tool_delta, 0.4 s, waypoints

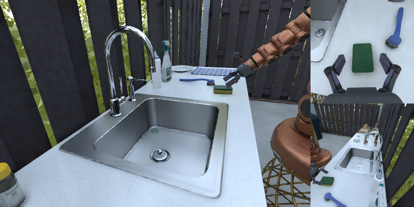R 370 294 898, -75 64 17, 23 1 97, 91. Camera 1261, -2 41 91, 100 5 0

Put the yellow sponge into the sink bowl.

R477500527500500500491
